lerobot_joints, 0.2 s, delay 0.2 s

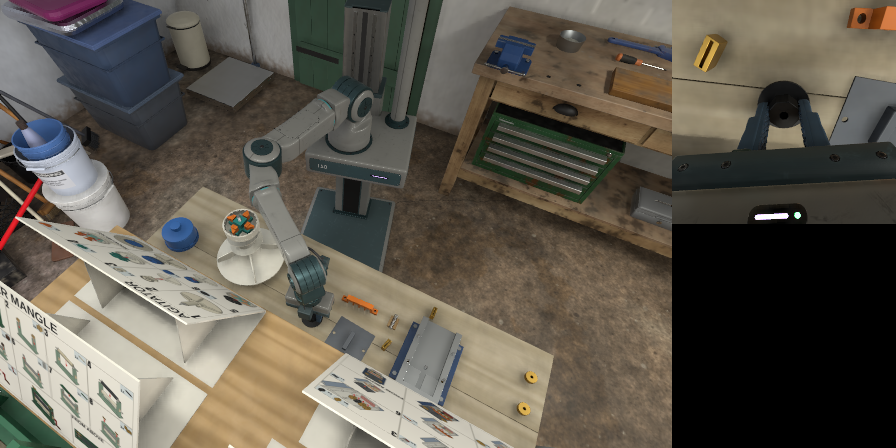R joints 31 87 85 73 95 -86 -135, 690 42 19, 0 1 -100, 6 100 1, 31. Torso joints 493. Camera 1052 181 956, -57 -13 -81, -24 97 2
{"j1.pos": 31.1, "j2.pos": 86.8, "j3.pos": 85.2, "j4.pos": 73.0, "j5.pos": 94.9, "j6.pos": -86.1, "j7.pos": -135.0, "grip.pos": 28, "t1.pos": 493.4}

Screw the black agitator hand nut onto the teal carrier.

{"j1.pos": 31.2, "j2.pos": 83.7, "j3.pos": 88.2, "j4.pos": 72.8, "j5.pos": 96.9, "j6.pos": -89.9, "j7.pos": -133.9, "grip.pos": 0, "t1.pos": 492.8}
